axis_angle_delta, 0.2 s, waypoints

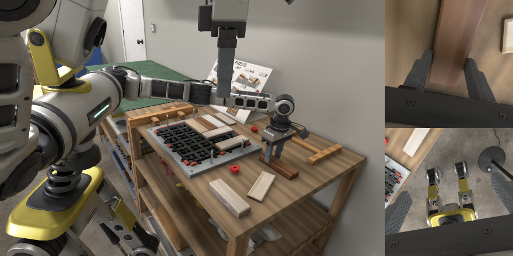R 394 -86 1258, 0 0 -100, 0 -100 0, 110. L 615 246 881, 0 0 -100, -79 -62 0, 45. Base. Camera 378 -479 1364, -8 88 -46, 99 10 2

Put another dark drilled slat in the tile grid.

left position: -0.2 0.0 2.3; rotation: 0.00 0.00 1.00 1.0; gripper: 3.6
base: 0.0 0.0 0.0
